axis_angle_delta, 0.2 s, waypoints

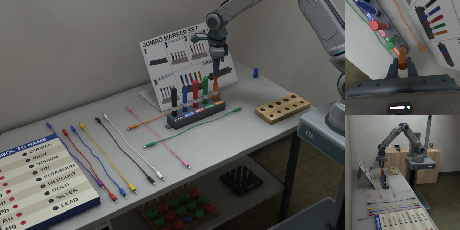R 244 -518 171, 1 1 -100, -48 -87 -1, 20. Base. Camera 1178 728 1055, -41 -71 -58, -85 52 -2

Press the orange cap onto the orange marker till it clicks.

position: 0.0 0.0 -1.7; rotation: -0.85 -0.51 0.08 0.1; gripper: 0.0
base: 0.0 0.0 0.0
